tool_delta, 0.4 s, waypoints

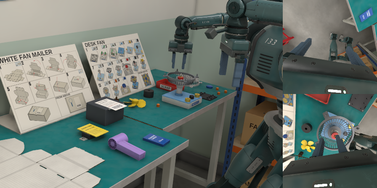R 217 503 1905, 0 100 0, 100 0 -4, 36. L 292 334 1184, 0 100 0, -13 0 99, 110. Base. Camera 679, 3 33 94, 100 -8 0

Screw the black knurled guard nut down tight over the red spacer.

R540418532500500466529 L501500500 B500500500
